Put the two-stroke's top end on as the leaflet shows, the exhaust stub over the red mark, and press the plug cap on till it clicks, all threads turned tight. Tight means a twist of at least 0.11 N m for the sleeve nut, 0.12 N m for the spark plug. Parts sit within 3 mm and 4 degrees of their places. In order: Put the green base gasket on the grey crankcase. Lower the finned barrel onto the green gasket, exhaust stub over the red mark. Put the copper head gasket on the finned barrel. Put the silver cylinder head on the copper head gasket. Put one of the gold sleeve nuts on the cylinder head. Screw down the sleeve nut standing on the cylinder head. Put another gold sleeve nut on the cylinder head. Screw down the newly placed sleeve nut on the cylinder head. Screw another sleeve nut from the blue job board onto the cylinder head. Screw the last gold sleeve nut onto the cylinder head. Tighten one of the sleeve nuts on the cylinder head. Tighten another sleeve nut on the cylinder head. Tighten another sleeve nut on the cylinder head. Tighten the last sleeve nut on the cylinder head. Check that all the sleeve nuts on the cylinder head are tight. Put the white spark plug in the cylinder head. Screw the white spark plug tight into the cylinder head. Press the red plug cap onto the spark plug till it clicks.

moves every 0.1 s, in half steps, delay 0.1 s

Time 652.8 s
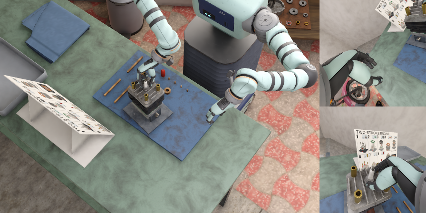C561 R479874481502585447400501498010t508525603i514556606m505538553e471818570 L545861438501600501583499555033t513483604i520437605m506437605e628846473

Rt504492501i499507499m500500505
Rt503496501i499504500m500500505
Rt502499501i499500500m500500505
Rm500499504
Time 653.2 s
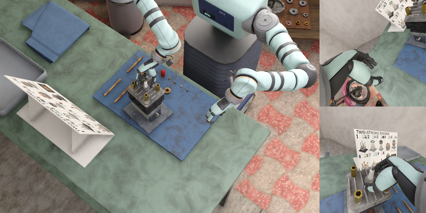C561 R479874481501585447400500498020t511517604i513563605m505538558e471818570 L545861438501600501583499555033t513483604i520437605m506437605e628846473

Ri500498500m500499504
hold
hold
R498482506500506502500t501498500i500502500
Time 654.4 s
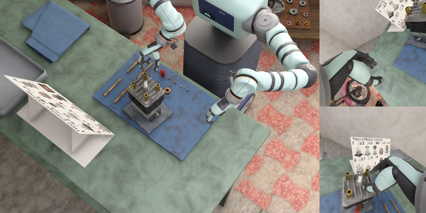C561 R484857492500588452400499499021t513516605i513563606m505537562e474808578 L545861438500600501583499555033t513483604i520437605m506437605e628846473

R543504594518494502500
R543512592520494502500
R544520590520494502500
R536540582520492502500
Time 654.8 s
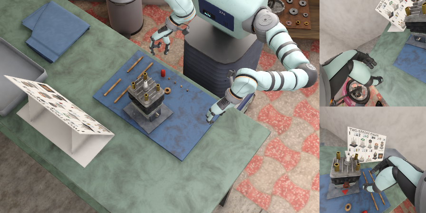C561 R494859512500593464400497493021t513516605i513563606m505537562e475801587 L545861438500600501583499555033t513483604i520437605m506437605e628846473

R526562568522492502500
R512582546522492502500
R500596528520492502500
R494600516518494502500
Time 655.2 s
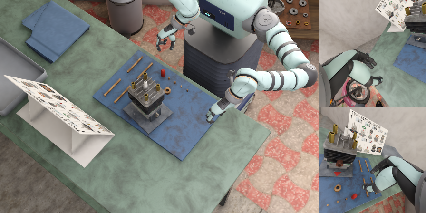C561 R498878525499598480401496486021t513516605i513563606m505537562e473804584 L545861438501600501583499555033t513483604i520437605m506437605e628846473

R492600512518494500500
R492598512518494500500
R492594512516494502500
R492582510512494502500
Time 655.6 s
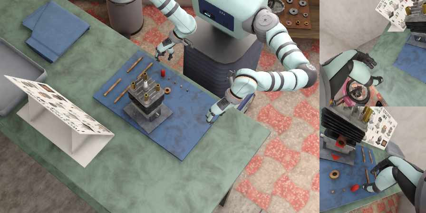C561 R496900528499600493402497481021t513516605i513563606m505537562e472814572 L545861438501600501583499555033t513483604i520437605m506437605e628846473

R494566508510496502500
R496546506506498500500
R498528506504498500500
R498512504
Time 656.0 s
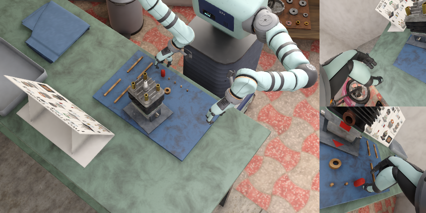C561 R495912529498600499402498479021t513516605i513563606m505537562e472820566 L545861438501600501583499555033t513483604i520437605m506437605e628846473

hold
hold
R500506502500498498500
R500518502500496496500
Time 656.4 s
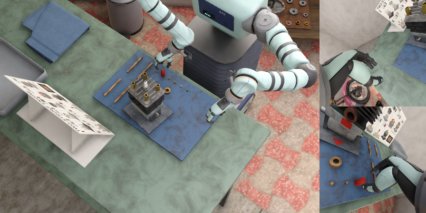C561 R495913529498600499402498478021t513516605i513563606m505537562e472822565 L545861438500600501583499555033t513483604i520437605m506437605e628846473

R500526502
R500530500500498498500
R500524502
R500516504
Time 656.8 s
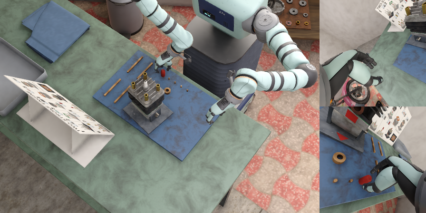C561 R495920528500600500403500476021t513516605i513563606m505537562e471827563 L545862438501600501583499555033t513483604i520437605m506437605e628846473

hold
R500500502
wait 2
Rt500504500i500497500
Rt500506500i500495500
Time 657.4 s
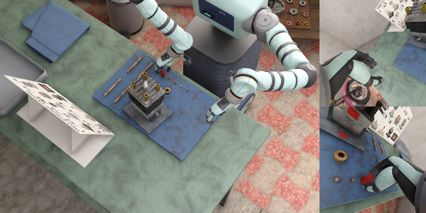C561 R495921528500600500403500476020t513516605i513562606m505537562e471828562 L545861438501600501583499555033t513483604i520437605m506437605e628846473

Rt500506500i500495500
Rt500505500i500494500
Rt500505500i500494500
Rt500504500i500494500
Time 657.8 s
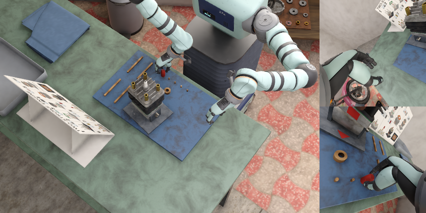C561 R495921528500600500403500476011t513523605i513556606m505537562e471828562 L545861438501600501583499555033t513483604i520437605m506437605e628846473

Rt499504500i500494500
Rt500502499i500497499
Rt501506498i501494498m500500499
Rt501510497i501491497m500500497
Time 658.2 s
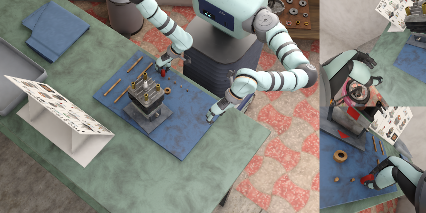C561 R495921528500600500403500476008t513524605i513553606m505537562e471828562 L545861438501600501583499555033t513483604i520437605m506437605e628846473

Rt501512497i502490497
Ri502489497m500500497
Rm500500497
hold
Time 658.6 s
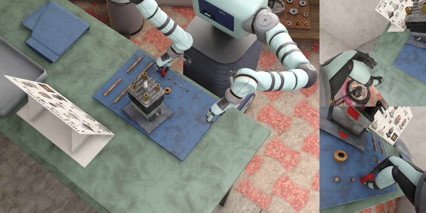C561 R495921528500600500403500476006t513526604i513552606m506537559e471828562 L545861438501600501583499555033t513483604i520437605m506437605e628846473

Ri501489496m500500497
R500494504
R500482504
R500464502m500500498
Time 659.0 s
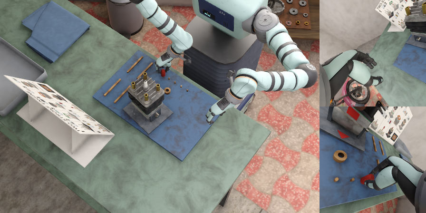C561 R495920529500600500403500476006t513525605i513552605m506537556e471826563 L545861438501600501583499555033t513483604i520437605m506437605e628846473

R500442500
R498424498
R498408492m500501498
R500400488
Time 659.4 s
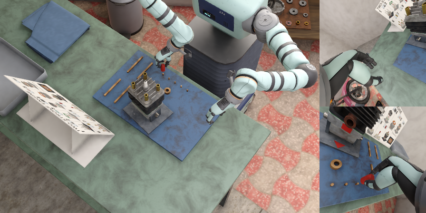C561 R495904527500600499403500476006t513525605i513552605m506537554e472816571 L545861438501600501583499555033t513483604i520437605m506437605e628846473

R500396486
R498394488502500500500
R498396488
R498396488
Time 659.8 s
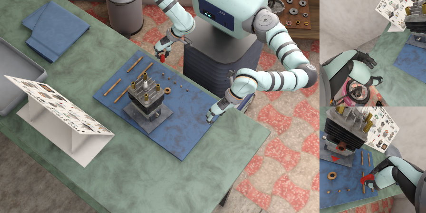C561 R495884524500600500403500476007t513525605i513552605m506538552e473807579 L545861438500600501583499555033t513483604i520437605m506437605e628846473

R498396488
R498396486
R496400478
R490406466
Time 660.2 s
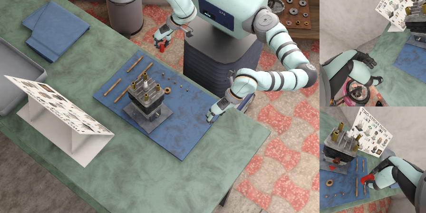C561 R494861520500600500403501476007t513525605i513552605m506538552e478799588 L545861438501600501583499555033t513483604i520437605m506437605e628846473

R478424446
R470446428
R462474416
R458494410
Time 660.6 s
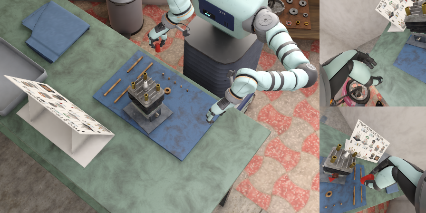C561 R489846507501600501403501476007t513525605i513552605m506538552e485796584 L545861438501600501583499555033t513483604i520437605m506437605e628846473

R459502408
R460506412
R466516430
R476526448
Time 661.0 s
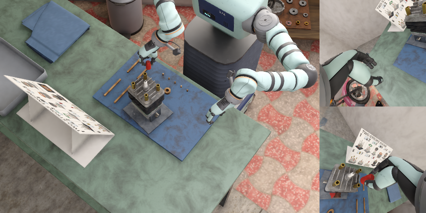C561 R480847485501600501403501476007t513525605i513552605m506538552e491808565 L545862438501600501583499555033t513483604i520437605m506437605e628846473

R486528472
R494524492
R498514502
hold
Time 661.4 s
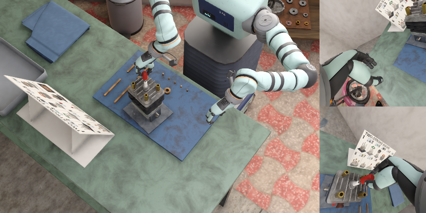C561 R478853480500600501403500476007t513525605i513552605m506538552e491812562 L545861438501600501583499555033t513483604i520437605m506437605e628846473

hold
hold
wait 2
R500502504498500498500
R500506504
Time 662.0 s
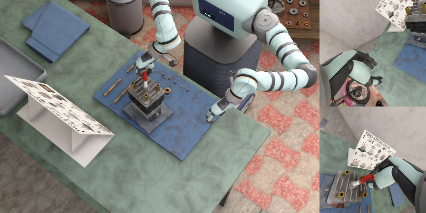C561 R478853480500600500403500476007t513525605i513552605m506538552e491812562 L545861438501600501583499555033t513483604i520437605m506437605e628846473

R500508504498500498500
R500508504
R500508504500500498500
R500508504
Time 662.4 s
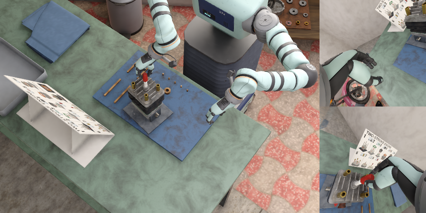C561 R478855480502600499403501476007t513525605i513552605m506538552e490812562 L545861438501600501583499555033t513483604i520437605m506437605e628846473

R500508504
R500508504
R500506504
R498506504
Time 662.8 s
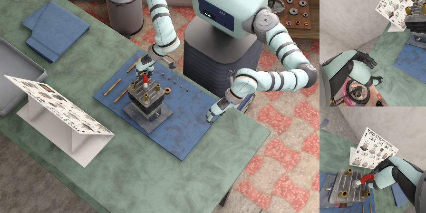C561 R478858480502600499403502476007t513525605i513552605m506538552e489813562 L545861438501600501583499555033t513483604i520437605m506437605e628846473

R498508504
R500508504
R500508504
R500508506
